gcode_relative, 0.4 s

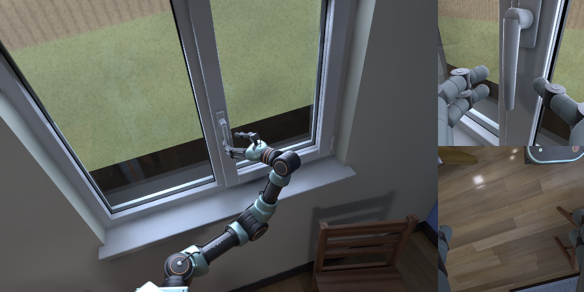R 313 -326 1039, 0 0 -100, 0 100 0, 126, tips 0 -75 146, 12 74 147, -12 74 147. L 285 621 1355, -76 64 -6, 64 76 0, 48, tips 0 33 146, 12 -32 146, -12 -32 146. Camera 373 -221 2123, -12 72 -68, 99 3 -15

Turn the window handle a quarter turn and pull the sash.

T1 G91 G1 X-0.1 Y0.5 Z0.2
T2 G91 G1 X-19.5 Y16.8 Z-13.6 A2.4 B2.5 C0.0 S34.0
T2 M100 (thumb) 0.0 -6.8 0.1
T2 M100 (index) 0.0 6.2 0.1
T2 M100 (middle) 0.0 6.2 0.1
